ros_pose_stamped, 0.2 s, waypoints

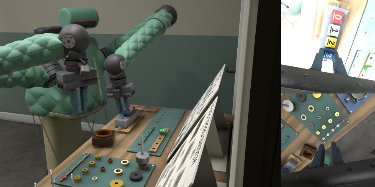R 658 -622 198, 0 0 -100, -29 -96 0, 18. L 575 -277 65, 8 13 -99, 97 22 11, 23. Camera 1260 -1222 491, -51 81 -29, 85 53 -1
right_pose: {position: {x: 0.6579, y: -0.6217, z: 0.1977}, orientation: {x: 0.989, y: -0.147, z: -0.001, w: 0.001}}
right_gripper: {position: 0.0183}
left_pose: {position: {x: 0.5755, y: -0.2770, z: 0.0654}, orientation: {x: -0.621, y: -0.780, z: -0.078, w: 0.008}}
left_gripper: {position: 0.0231}

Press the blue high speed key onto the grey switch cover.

right_pose: {position: {x: 0.6582, y: -0.6217, z: 0.1975}, orientation: {x: 0.989, y: -0.147, z: -0.001, w: 0.001}}
left_pose: {position: {x: 0.5753, y: -0.2776, z: 0.0628}, orientation: {x: -0.621, y: -0.780, z: -0.078, w: 0.008}}
left_gripper: {position: 0.0119}
